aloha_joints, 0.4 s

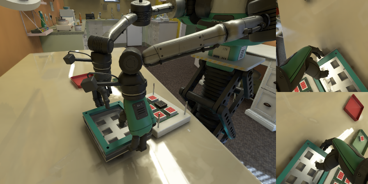R joints 87 14 -102 50 -92 78 -53, 606 -93 62, 1 51 -86, 1 -86 -51, 54, tips 15 13 124, 24 81 125, 6 81 125, -10 40 66, -21 39 59. L joints 88 9 -107 43 -86 78 -57, 613 85 61, -2 -50 -87, -2 -87 50, 53, tips 15 -13 124, 24 -81 125, 6 -81 125, -10 -40 66, -21 -39 60. Torso joints 306. Base. Camera 780 372 380, -51 -72 -47, -82 58 1
[1.535, 0.159, -1.867, 0.745, -1.510, 1.361, -0.995, 0.55, 0.015, -0.013, 0.124, 0.024, -0.081, 0.125, 0.006, -0.081, 0.125, -0.010, -0.040, 0.066, -0.021, -0.039, 0.060, 1.516, 0.251, -1.787, 0.880, -1.602, 1.369, -0.917, 0.56, 0.015, 0.013, 0.124, 0.024, 0.081, 0.125, 0.006, 0.081, 0.125, -0.010, 0.040, 0.066, -0.021, 0.039, 0.059, 0.306, 0.000, 0.000, 0.000]

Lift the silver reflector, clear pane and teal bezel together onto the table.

[1.536, 0.157, -1.866, 0.749, -1.510, 1.362, -0.989, 0.55, 0.015, -0.013, 0.124, 0.024, -0.080, 0.125, 0.006, -0.081, 0.125, -0.010, -0.040, 0.066, -0.021, -0.039, 0.059, 1.516, 0.251, -1.787, 0.880, -1.602, 1.369, -0.916, 0.55, 0.015, 0.013, 0.124, 0.023, 0.081, 0.125, 0.006, 0.081, 0.125, -0.010, 0.040, 0.066, -0.021, 0.039, 0.059, 0.306, 0.000, 0.000, 0.000]
